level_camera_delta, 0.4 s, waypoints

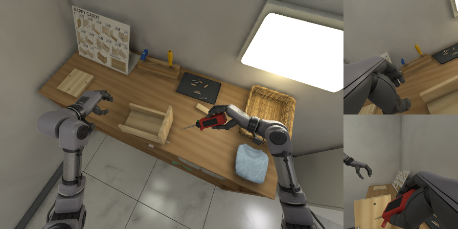R 170 586 235, -76 65 -1, -40 -45 79, 35, tips 15 18 125, 22 68 125, 5 68 125, -13 68 122, -31 62 109. L -279 579 303, 18 95 26, -20 30 -93, 36, tips 15 -22 124, 23 -72 125, 5 -72 126, -13 -72 122, -33 -73 110. Base. Head 0 66. Camera 1608, 0 91 41, 100 0 0

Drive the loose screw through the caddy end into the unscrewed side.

R497568439471516546485t505550478i498473490m500484494r500492498l500501500 L505571482480508495499t500501500i500500500m500500499r500500500l500500500 B500500500
